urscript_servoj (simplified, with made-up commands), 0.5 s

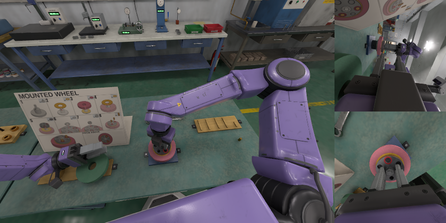R joints 116 32 73 127 80 89 103, 336 -50 109, 0 0 -100, -63 -77 0, 30. L joints 139 34 -16 121 89 -100 -46, 371 195 127, 10 -100 0, 0 0 100, 32. Torso joints 733. Base. Head -14 50. Camera 124 -19 584, 62 -16 -77, -25 -97 0
right: servoj([2.0272, 0.5586, 1.2742, 2.2251, 1.3989, 1.5580, 1.7985])
right: rq_move(174)
left: servoj([2.4233, 0.5970, -0.2849, 2.1203, 1.5558, -1.7463, -0.7956])
left: rq_move(169)
set_torso([0.733])
set_base([0.000, 0.000, 0.0000])
set_head([-0.2513, 0.8789])

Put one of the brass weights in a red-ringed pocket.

right: servoj([2.0914, 0.6447, 1.2952, 2.2615, 1.4428, 1.6167, 1.7255])
left: servoj([2.4248, 0.5954, -0.2851, 2.1230, 1.5563, -1.7447, -0.7976])
set_base([0.000, 0.000, 0.0004])
